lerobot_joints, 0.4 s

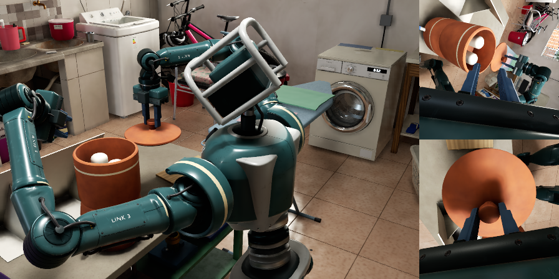R joints 137 25 -118 91 -48 87 144, 444 -111 321, -1 0 -100, -100 0 1, 35. L joints 113 75 -72 100 -45 82 58, 407 261 443, 30 -75 -59, 16 -58 80, 32. Torso joints 417. Base. Camera -447 901 865, 50 -76 -41, -84 -55 0
{"right_j1.pos": 136.6, "right_j2.pos": 24.9, "right_j3.pos": -118.2, "right_j4.pos": 90.6, "right_j5.pos": -48.4, "right_j6.pos": 86.7, "right_j7.pos": 143.9, "right_grip.pos": 32, "left_j1.pos": 113.2, "left_j2.pos": 75.1, "left_j3.pos": -71.8, "left_j4.pos": 100.5, "left_j5.pos": -45.2, "left_j6.pos": 81.9, "left_j7.pos": 58.2, "left_grip.pos": 29, "t1.pos": 416.5, "forward.pos": 0.0, "left.pos": 0.0, "turn_left.pos": 0.0}

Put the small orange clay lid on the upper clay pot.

{"right_j1.pos": 139.7, "right_j2.pos": 13.9, "right_j3.pos": -113.2, "right_j4.pos": 74.6, "right_j5.pos": -42.1, "right_j6.pos": 96.7, "right_j7.pos": 143.5, "right_grip.pos": 24, "left_j1.pos": 113.2, "left_j2.pos": 75.1, "left_j3.pos": -71.8, "left_j4.pos": 100.5, "left_j5.pos": -45.2, "left_j6.pos": 81.9, "left_j7.pos": 58.2, "left_grip.pos": 29, "t1.pos": 416.5, "forward.pos": 0.0, "left.pos": 0.0, "turn_left.pos": 0.0}
